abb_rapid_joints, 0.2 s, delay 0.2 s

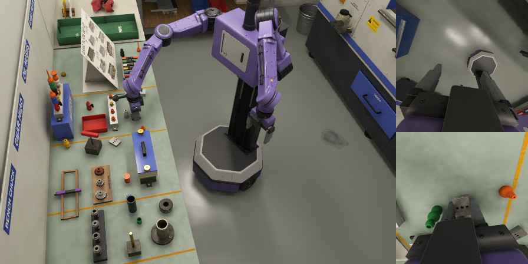R joints 88 15 71 49 -53 -88 -101, 645 -148 14, 0 0 -100, 36 93 0, 36. L joints 161 -14 -42 116 46 -72 -32, 380 431 246, 0 0 -100, 0 -100 0, 94. Torso joints 774. Base. Camera 1219 957 1351, -44 -47 -76, -78 63 6
T_ROB_R: MoveAbsJ [87.8,15.4,71.2,49.0,-52.9,-88.2,-100.8], vmax, fine, tool0;
T_ROB_R: g_MoveTo 35.9;
T_ROB_L: MoveAbsJ [161.1,-13.8,-42.4,116.3,46.0,-71.9,-32.5], vmax, fine, tool0;
T_ROB_L: g_MoveTo 94.0;
Set_torso [773.7];
Set_base [0.0,0.0,0.0];

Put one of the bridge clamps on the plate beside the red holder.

T_ROB_R: MoveAbsJ [93.0,17.8,73.2,53.4,-49.7,-94.9,-95.5], vmax, fine, tool0;
T_ROB_R: g_MoveTo 25.8;
T_ROB_L: MoveAbsJ [161.3,-13.9,-42.5,116.5,46.0,-71.8,-32.6], vmax, fine, tool0;
